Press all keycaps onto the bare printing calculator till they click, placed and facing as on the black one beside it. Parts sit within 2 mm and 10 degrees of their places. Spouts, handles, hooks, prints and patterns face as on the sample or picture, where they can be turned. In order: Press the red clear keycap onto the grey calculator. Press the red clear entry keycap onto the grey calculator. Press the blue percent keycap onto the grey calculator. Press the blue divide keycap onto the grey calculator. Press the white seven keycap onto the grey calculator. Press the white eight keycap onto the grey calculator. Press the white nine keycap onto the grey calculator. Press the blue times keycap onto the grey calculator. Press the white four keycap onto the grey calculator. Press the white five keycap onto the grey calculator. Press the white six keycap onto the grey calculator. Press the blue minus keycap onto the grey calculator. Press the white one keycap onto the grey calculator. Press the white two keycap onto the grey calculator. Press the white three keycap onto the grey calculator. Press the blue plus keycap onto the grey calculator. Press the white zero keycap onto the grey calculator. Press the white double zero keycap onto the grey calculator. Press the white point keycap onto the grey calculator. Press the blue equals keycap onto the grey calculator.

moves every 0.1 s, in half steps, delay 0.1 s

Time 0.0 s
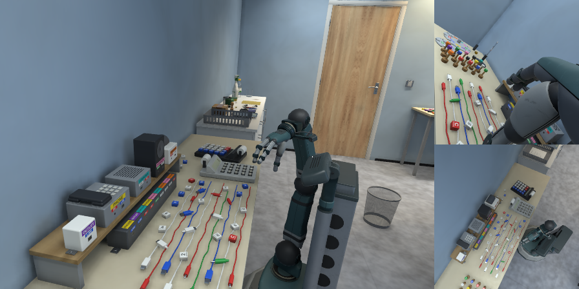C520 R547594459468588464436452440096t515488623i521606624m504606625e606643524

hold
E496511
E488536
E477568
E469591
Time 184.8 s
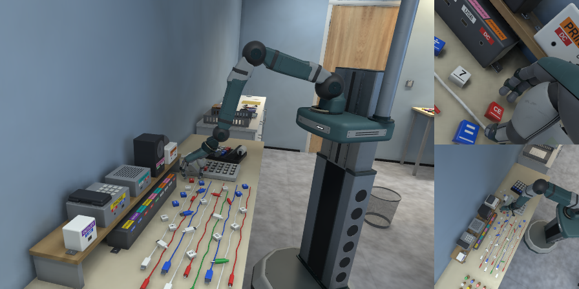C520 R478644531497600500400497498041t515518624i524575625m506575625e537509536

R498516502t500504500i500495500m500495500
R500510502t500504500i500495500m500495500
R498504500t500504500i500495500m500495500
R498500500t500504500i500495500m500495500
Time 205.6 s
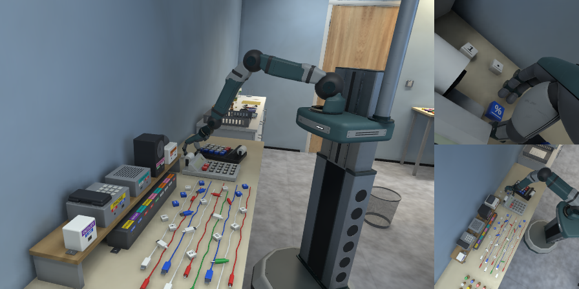C520 R471644595498600505406497534037t516520624i524572625m506573625e541517569

R500512500t500504500i500495500m500496500
R500504500t500504500i500495500m500496500
R498500502t499504500i500495500m500496500
Rt499504500i500495500m500496500
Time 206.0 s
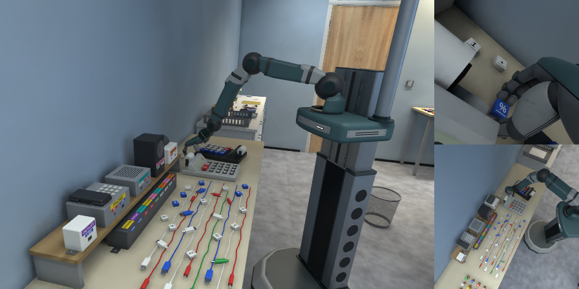C520 R471646595498600505406497534027t516525624i524566625m506568625e541518569

R498500500t500504500i500495500m500496500
Rt500505500i500495500m500496500
Rt501500500i500499500m500495500
Rt500503499i500498499m500500499
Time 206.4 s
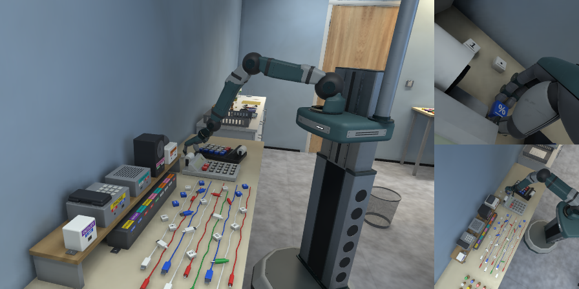C520 R470646595498600505406497534020t515527625i524561626m506564625e541518569

R500498500t501507498i499497499m500499499
R500486500t500512497i499495498m500498498
R502466498t501510498
R512430488500500502500i499494498m500496499
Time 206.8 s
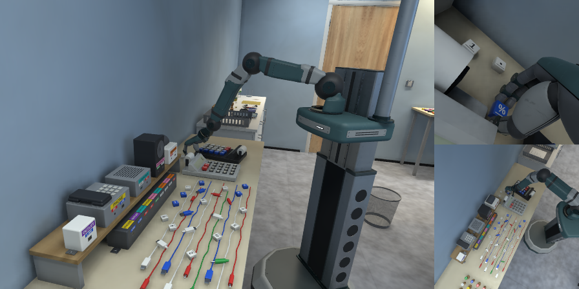C520 R470644595498600505406496534019t515528624i524561625m506564625e541515569

R525402472501498504500
R550406443505494509500
R572430416506490513500
R584462404506488515500
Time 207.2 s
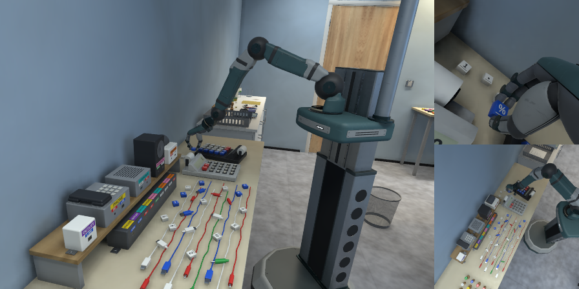C520 R478626587492599507405491531019t515528624i524561625m507563625e547495563

R582494404504486513500
R567532422502488511500
R546558443503492509500
R523560467501494504500
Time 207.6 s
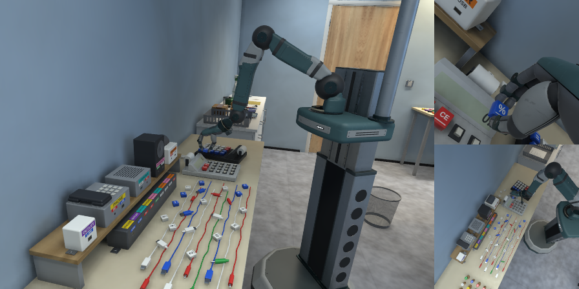C520 R493627569482598509404480522019t515528624i524561625m507563625e545496557

R508544487
R503522496
hold
hold
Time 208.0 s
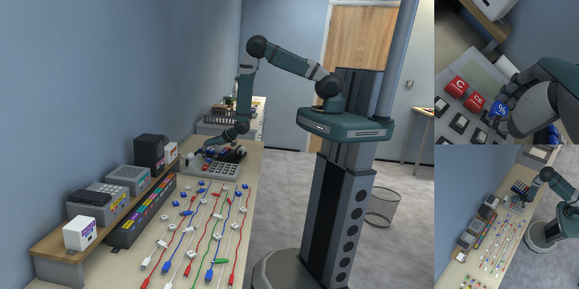C520 R495635567481598509404479520019t515528624i524561625m507563625e542501557

hold
R499502504485516504500
R501506508474528508500
R501512506479520507500
R500514502491508503500
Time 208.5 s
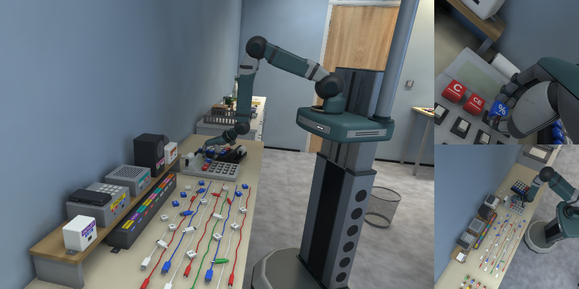C520 R495636567478598500408479534019t515528624i524561625m507563625e542503559

R500510500498502500500
R502506500
R502504502
hold
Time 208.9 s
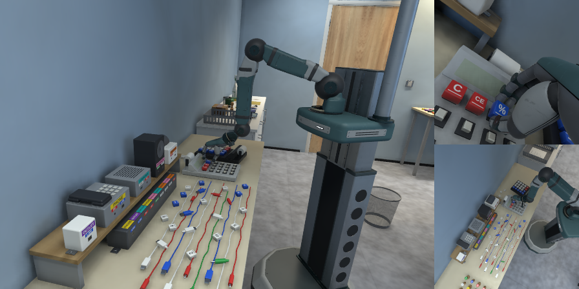C520 R495637567478598499409480536019t515528624i524561625m507563625e541504559

hold
hold
R500500500500500502500t501507498i500496499m500497499
R500500500501500504500t500502500i500499500m500499500
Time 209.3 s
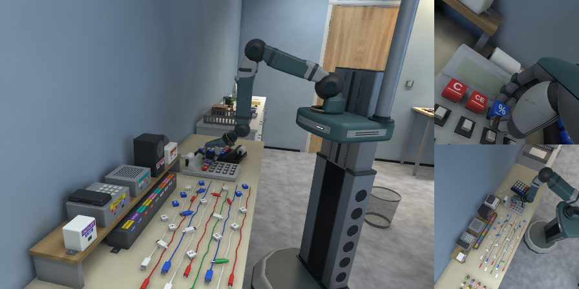C520 R495638567478597499409480536019t515528624i524561625m507563625e541505559

R502500498501500506500t500499500i500501500m500501500
R502500498501500506500t500497500i500503500m500503500
R500496500t500495500i500505500m500505500
R500494500500498498500t500492500i500511500m500509500
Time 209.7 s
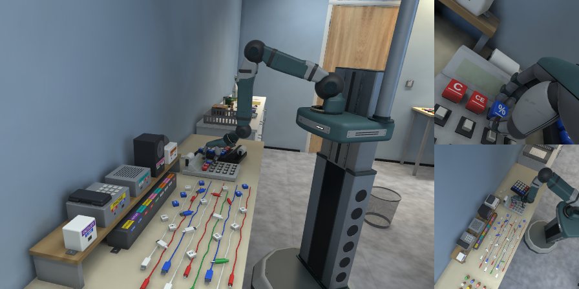C520 R495638567474597500410476536023t515526625i524563625m507565625e541506559

R507490497502496490500t500496500i500509500m500506500
R513488494501492480500i500506500
R520488491501488470500
R522490491502486464500
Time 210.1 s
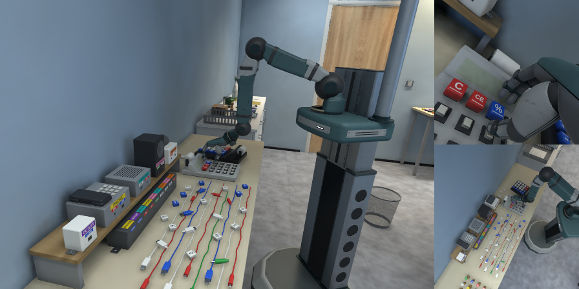C520 R497636566484599500407485532036t515521624i524572625m507572625e543499558

R517500495500490474500
R507510497500496488500
R502522498501498496500
R502530500
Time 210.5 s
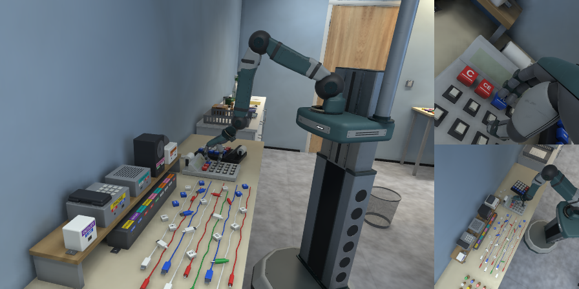C520 R501636565499600500404499527035t515521624i524572625m507571625e544497557

R502534500m500502501
R504534499
R506534499i500504502m500504502
R506530499i500505502m500506503
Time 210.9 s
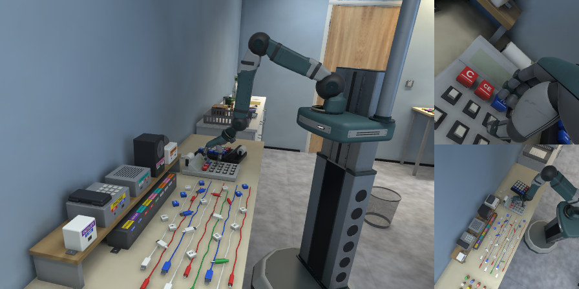C520 R500637565496600501404496527033t515521624i524569624m506569623e544498557

R508518501i500506503
R508504501m500507503
R506494503i500506502
R502488502m500505502
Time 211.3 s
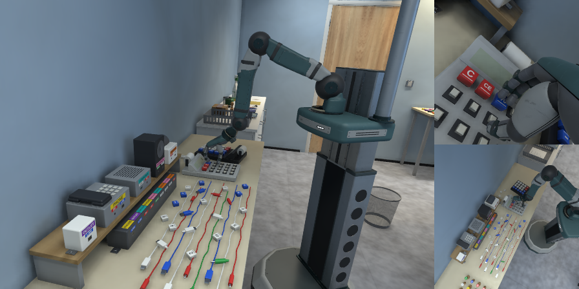C520 R501636565498600500404498526037t515521624i523573626m506573626e545497557

R500490502i500501500m500501500
Ri500498499m500498499
Ri500497499m500496499
Rm500497499
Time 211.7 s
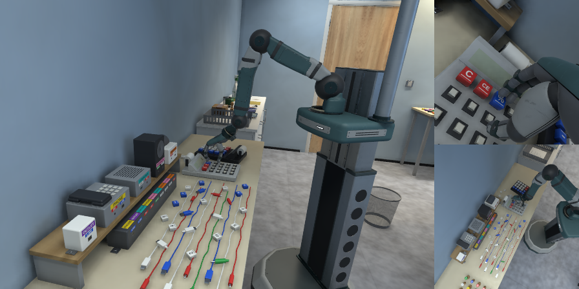C520 R501634565500600500404500526038t515521624i523574626m506575626e545495557

R500496498t500494500i500505500m500504500
R496488489500498500500
R490480476500492500500m500505500
R478484446502484500500
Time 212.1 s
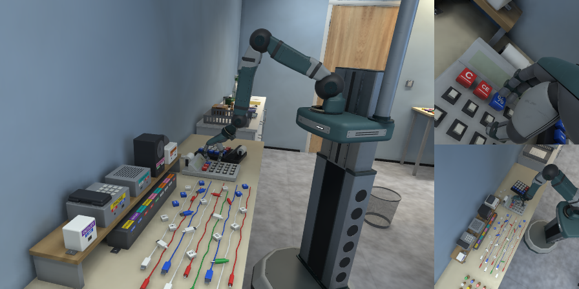C520 R500633564500600500403500525046t515516624i523578626m506577626e546493555

R467494418504476501500
R458500396504470501500
R455500387504468501500
R456500384504468501500
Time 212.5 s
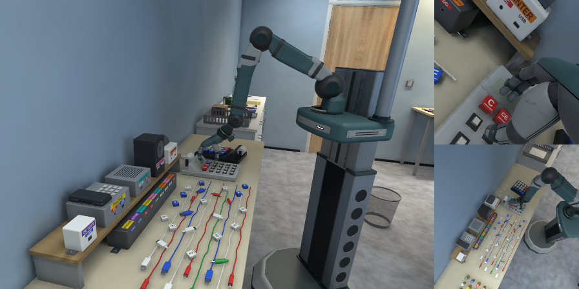C520 R493631546499600503400499506048t515515624i523578626m506578626e544494543

R456500384502470502500
R456500382502472502500
R456500382502472502500
R458502384504472503500
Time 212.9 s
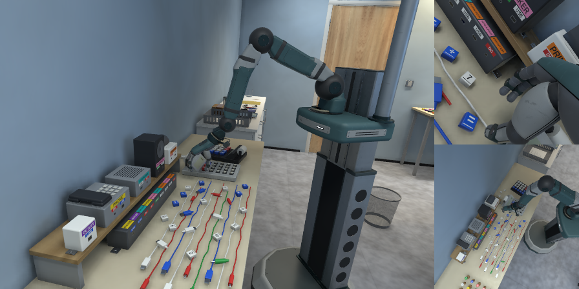C520 R483631522498600505401498484048t515515624i523578626m506578626e542497529

R459508388504474503500
R467528406502480502500
R475548429502486502500
R486550459500492502500
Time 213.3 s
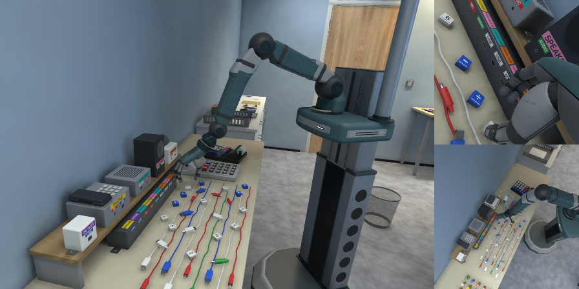C520 R475635501495600507405498468048t515515624i523578626m506578626e540505518

R495538483
R501520496
hold
hold
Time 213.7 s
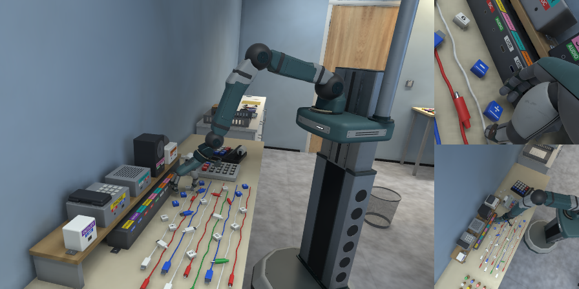C520 R474642498495600507406497465048t515515624i523578626m506578626e539511517

hold
R496506499t501507500i500494500m500494500
R494514499
R496520499i500494500m500494500
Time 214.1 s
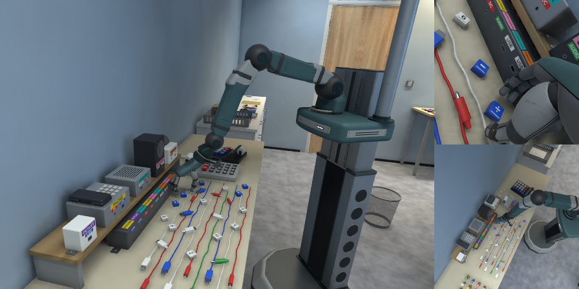C520 R473644498494600507406497466040t515520625i523574626m506574626e538512517

R498518502t500505500i500494500m500494500
R498510502t500504500i500494500m500494500
R498504500t500504500i500494500m500494500
Rt500504500i500494500m500494500
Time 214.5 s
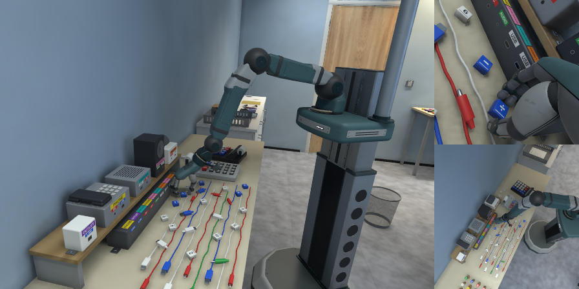C520 R472646498494600507406497466028t515525625i523567626m506567626e538514517

R498500498t500505500i500494500m500494500
Rt500505500i500494500m500494500
Rt500502500i500493500m500494500
Rt500503499i500498499m500498499
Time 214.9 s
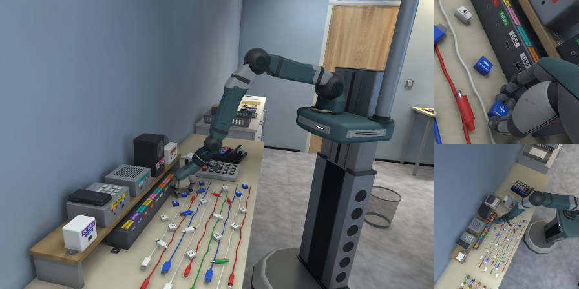C520 R472646497494600507406497466020t515527625i524562626m506562626e538515517

Rt500508498i500497498m500497498
R500498502t501512497i499497498
R499486504m500497498
R502466511500502500500t501511497i499495499m500495498
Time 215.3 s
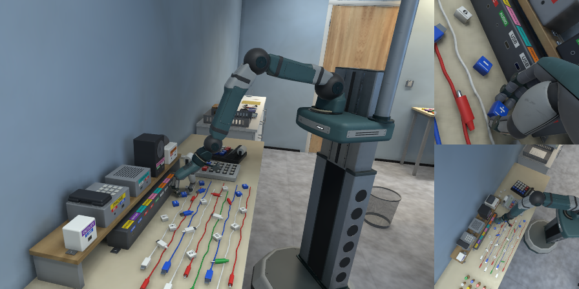C520 R472645498494600507406497466019t515528624i524562625m506562626e538514517

R513436534500506502500
R520416564499512504500
R530432592499516506500
R535460609499520506500
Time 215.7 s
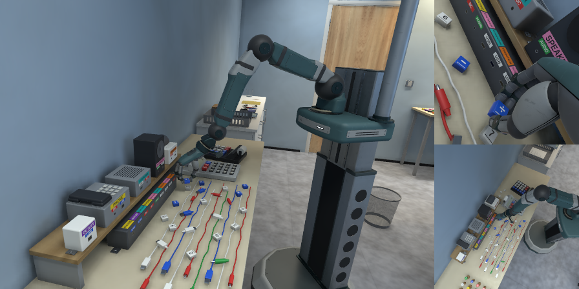C520 R476631510492599506404494473018t516528624i524562626m507562626e542499524

R536484617499522506500
R536496617501524506500
R536500619501524508500
R536502619501524508500
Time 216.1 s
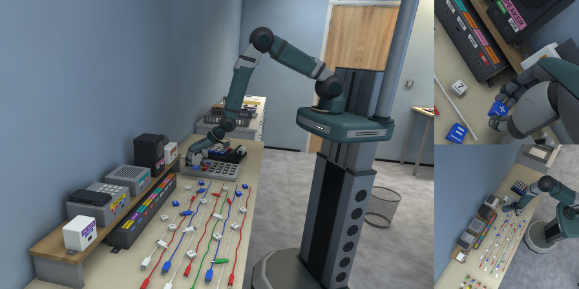C520 R484628534488599507401488490018t516528624i524562626m507562626e543495537

R538502619501526506500
R538500619501526506500
R538500619503526507500
R536502615503526507500
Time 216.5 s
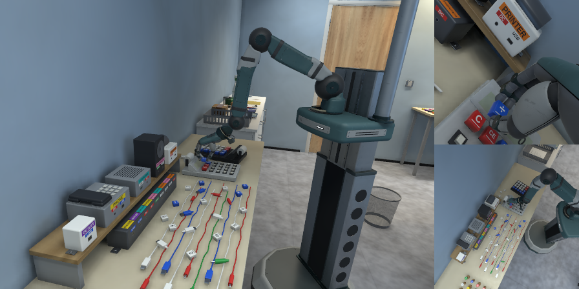C520 R491628559484598511402483509018t516528624i524562626m507562626e544495551

R531508596503522507500
R523514573501516504500
R513526543502508502500
R505532519502504500500
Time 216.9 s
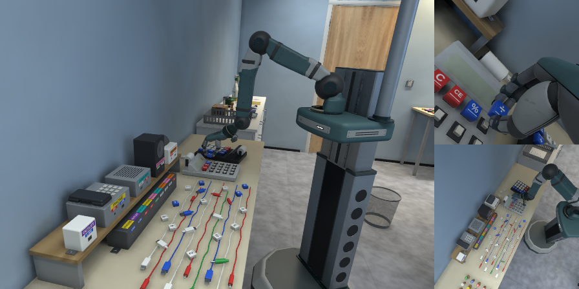C520 R496631574482597514404479520018t516528624i524562626m507562626e545498561

R503524507
hold
R500500500
hold
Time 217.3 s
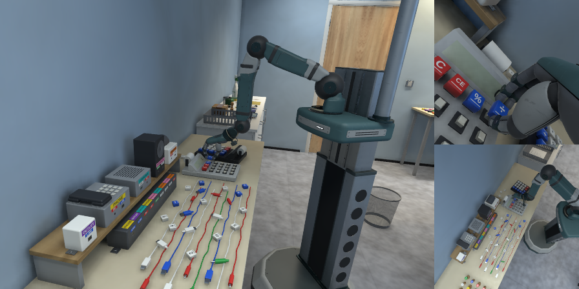C520 R497634575482597514404480521018t516528624i524562626m507562626e544501562

hold
R500502498
R501504496502498500500
R501510496
R500514498
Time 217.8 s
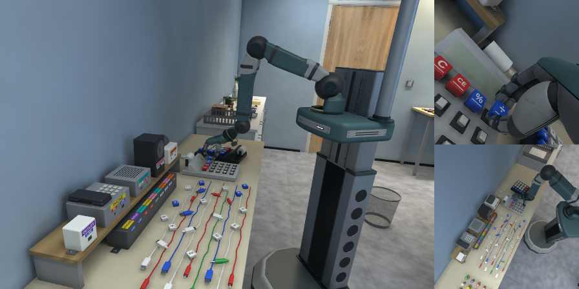C520 R497636574482597515404479520018t516528624i524562626m507562626e543502562

R500512500
R500506500
hold
hold
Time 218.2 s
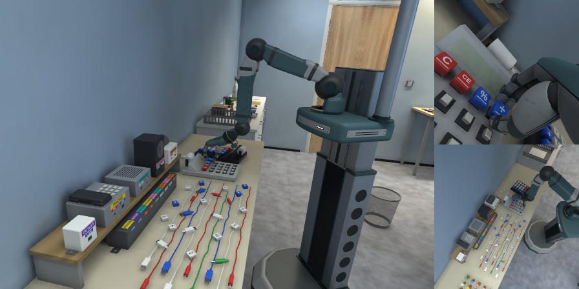C520 R497637574482597515404479520018t516528624i524562626m507562626e542504562

Rt501507499i499495499m499496499
R502500500502500502500t500502500i500498500m500499500
R502502500501500504500t500499500i500501500m500501500
R502500498501500506500t500497500i500504500m500504500
Rt500496500i500506500m500505500
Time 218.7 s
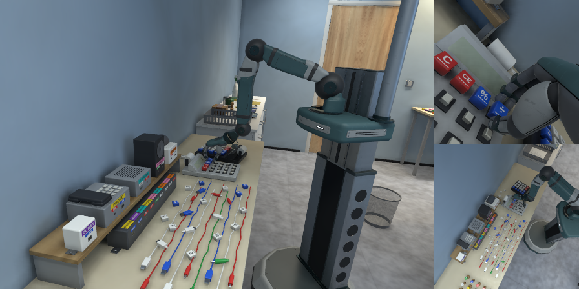C520 R497637574479597516405476520022t515526625i524563626m507563626e542505562

R502494500500500500500t500492499i500511499m500510499
R508492499493504493500t500496500i500508500m500508500
R514490498486508484500m500505500
R521490497480512474500i500501500m500501500
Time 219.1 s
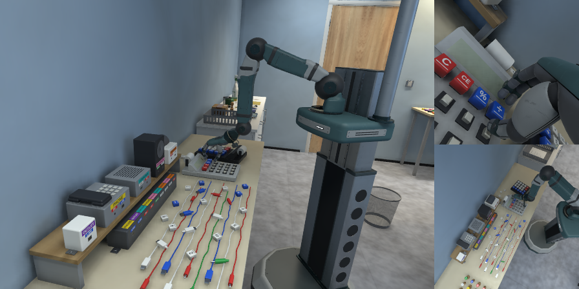C520 R499636574485598512404483523036t515521624i524573626m507573626e544501562

R521490497476516472500
R514498498483512479500
R506510499493506491500
R502522500498502498500
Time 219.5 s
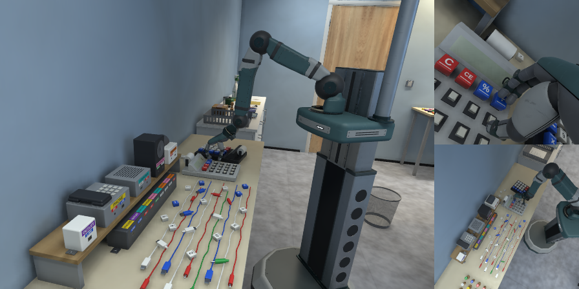C520 R502636573499600500405499532036t515521625i524572625m507572625e546497562

R502530500
R504534501
R506534499m500503501
R508534501
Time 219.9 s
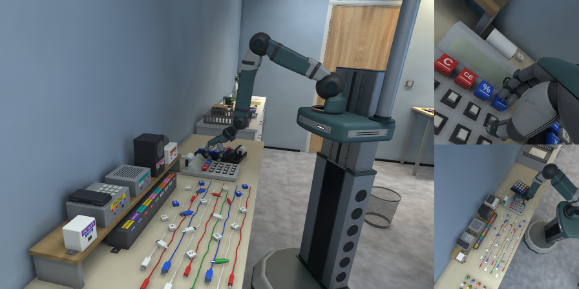C520 R501637573496600501406496533034t515521625i524570624m506569624e545498562

R508530501i500504502m500505502
R510518504m500505503
R510502504i500504503m500505503
R505494505i500504502m500504503
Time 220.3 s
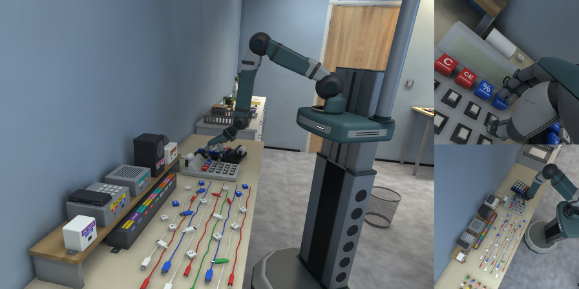C520 R502636572498600501405497532037t515521625i524573626m507573625e546497561

R503488507
R501488504i500501500
Ri500498499m500498499
Rm500497498
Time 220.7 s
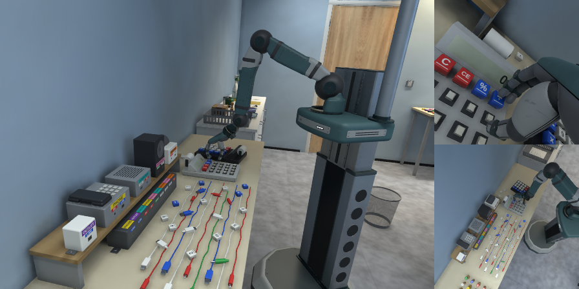C520 R503634573500600500405499532038t515521625i524574626m507575627e547495561

hold
R500498500t500495500i500505500m500504499
R497480493500498500500t500494500m500506500
R493464483500496500500
